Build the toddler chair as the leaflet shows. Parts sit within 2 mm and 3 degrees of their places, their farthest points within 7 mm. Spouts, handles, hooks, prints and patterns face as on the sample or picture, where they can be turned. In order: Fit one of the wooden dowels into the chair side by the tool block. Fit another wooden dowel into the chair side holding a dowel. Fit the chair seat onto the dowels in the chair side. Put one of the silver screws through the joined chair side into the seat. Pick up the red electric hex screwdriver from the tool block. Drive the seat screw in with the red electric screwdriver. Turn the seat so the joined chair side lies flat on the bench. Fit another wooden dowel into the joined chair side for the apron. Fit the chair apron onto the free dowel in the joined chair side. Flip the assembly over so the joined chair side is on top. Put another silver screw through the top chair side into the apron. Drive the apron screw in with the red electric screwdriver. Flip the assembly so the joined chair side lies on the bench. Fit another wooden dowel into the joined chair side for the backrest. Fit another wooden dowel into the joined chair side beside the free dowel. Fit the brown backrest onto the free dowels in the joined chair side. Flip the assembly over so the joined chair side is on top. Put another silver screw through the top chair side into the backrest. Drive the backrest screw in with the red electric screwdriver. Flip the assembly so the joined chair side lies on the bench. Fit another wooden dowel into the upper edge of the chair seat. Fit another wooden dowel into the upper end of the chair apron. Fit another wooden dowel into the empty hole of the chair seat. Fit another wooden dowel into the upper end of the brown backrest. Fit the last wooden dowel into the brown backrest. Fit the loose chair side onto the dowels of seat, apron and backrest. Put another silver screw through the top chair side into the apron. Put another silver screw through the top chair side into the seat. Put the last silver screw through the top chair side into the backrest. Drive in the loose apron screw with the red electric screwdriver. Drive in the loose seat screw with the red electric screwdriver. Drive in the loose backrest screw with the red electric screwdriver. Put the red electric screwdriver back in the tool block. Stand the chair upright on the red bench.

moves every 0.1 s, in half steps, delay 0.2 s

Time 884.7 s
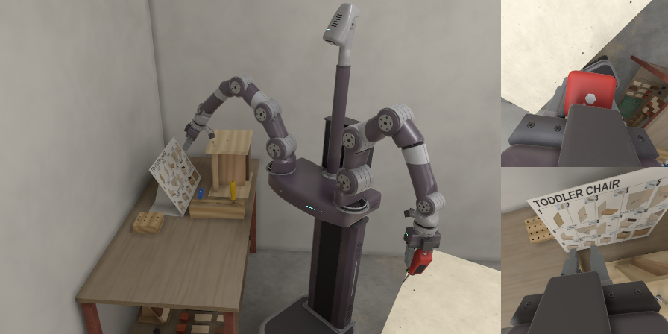C527 R418706702452587508515499599022e490614665 L635719501500600500400500498046e611607536

R414494434499520502500
R414500431499520502500
R415500429501520503500
R417498430501520503500
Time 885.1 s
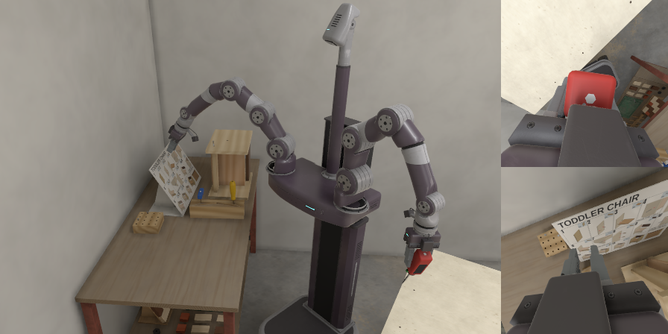C527 R399703688454588515529499596022e482616657 L635719501500600500400500498046e611607536

R416500432499520502500
R422508436499518502500
R429520444499516504500
R448542458499512504500
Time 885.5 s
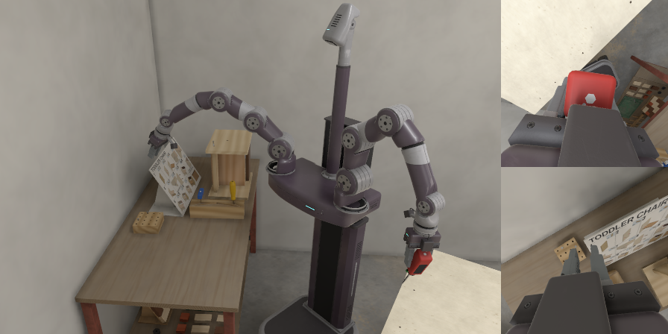C527 R381703672456587522543499590022e470625648 L635719501500600500400500498046e611607536

R467566473499508502500
R484588487
R495604497499502502500
R501612503
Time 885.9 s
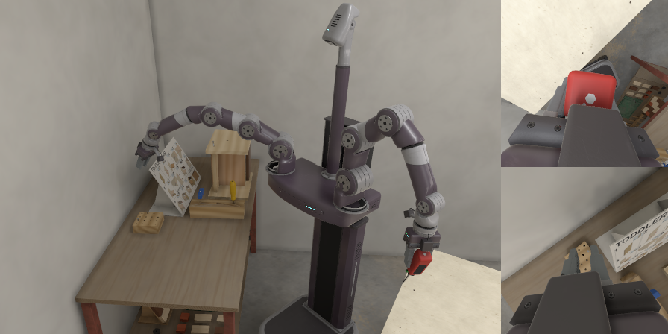C527 R370714664457587525550500587022e460639642 L635719501500600500400500498046e611607536

R503614502
R503614502
R503612502
R505602503
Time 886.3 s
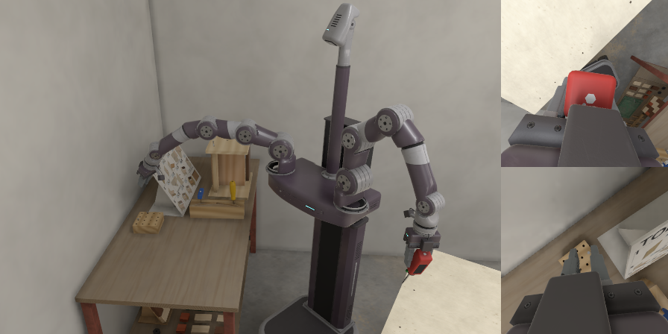C527 R369738664457587525550500586022e456654642 L635719501500600500400500498046e611607536

R505586503
R505562503
R505538503
R503516502
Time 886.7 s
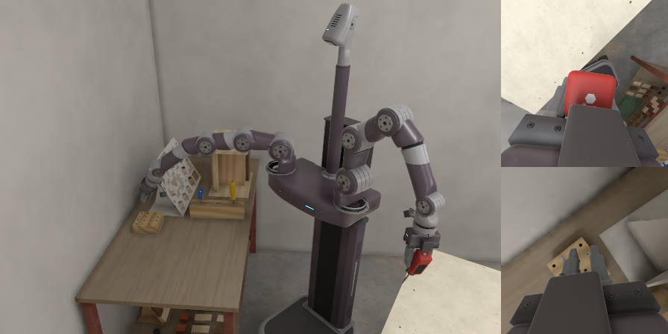C527 R370759663457587525550500586022e453672642 L635719501500600500400500498046e611607536

R503504502
hold
hold
hold
hold
